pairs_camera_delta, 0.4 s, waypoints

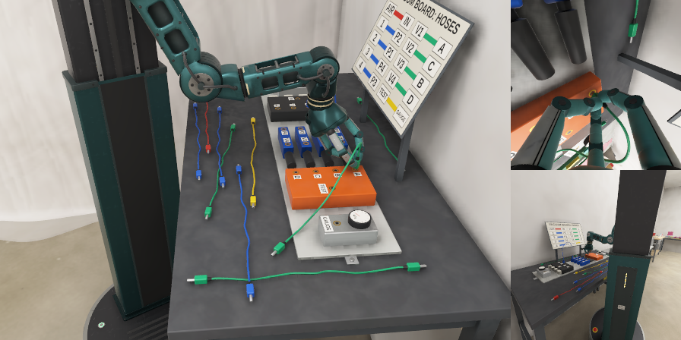R 231 -24 1105, 55 82 17, 59 -24 -77, 2, tips 0 2 143, 11 6 151, -12 7 151. Base. Camera 647, 0 -84 -54

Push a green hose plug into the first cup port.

position x=+2 y=+14 z=+8 rotation rx=+0.1 ry=-0.4 rz=+0.5 grip=+30 thumb thumb_x=+0 thumb_y=+12 thumb_z=-9 index index_x=-37 index_y=-21 index_z=-35 middle middle_x=+37 middle_y=-21 middle_z=-34 | base forward=+0 left=+0 turn_left=+0.0
